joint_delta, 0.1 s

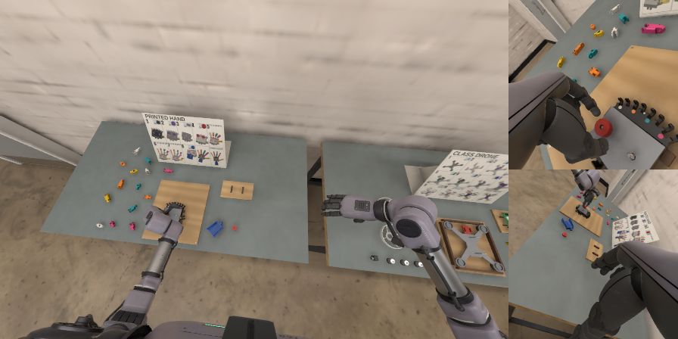R joints -12 54 130 82 -76 -48, 340 -300 299, 0 0 -100, 18 98 0, 96, tips 15 -12 123, 26 105 124, 5 106 125, -16 106 122, -40 102 103. L joints -20 18 88 -22 -60 88, 294 478 59, 0 -1 -100, -34 -94 1, 20, tips 15 -22 124, 23 -70 126, 5 -44 74, -11 -40 66, -27 -37 59. Torso joints 705. Base. Camera 218 6 944, 39 4 -92, 11 -99 0

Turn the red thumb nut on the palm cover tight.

R501500499501500500500t500500500i500500500m500500500r500500500l500500500 L590460443488306699499t500500500i500500500m500500500r500500500l500500500 B500500500
